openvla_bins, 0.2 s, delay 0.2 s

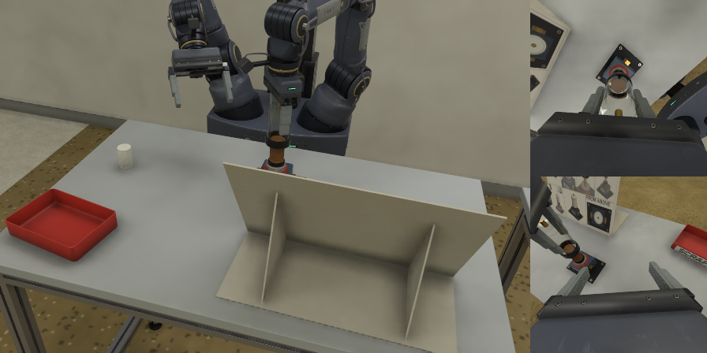R -140 -179 1100, 21 95 -24, -95 14 -28, 110. L 32 -120 1069, -5 83 56, -32 -54 78, 53. Base. Camera 668, 5 -83 -56

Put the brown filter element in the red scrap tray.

128 128 128 128 128 128 255 128 127 127 128 128 128 100 128 128 128
